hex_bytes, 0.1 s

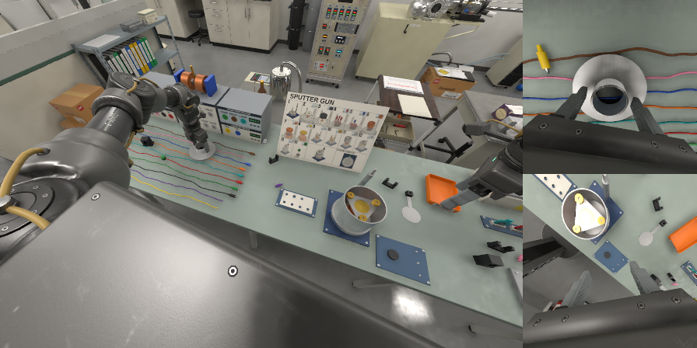R 459 364 191, 0 100 0, 80 0 60, 69. L -311 660 625, 0 100 0, 82 0 -57, 78. Base. Camera 1546, 0 83 56, 100 0 0

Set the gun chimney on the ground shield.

8008008008008008005FA7FB8048118008008004A0800800800
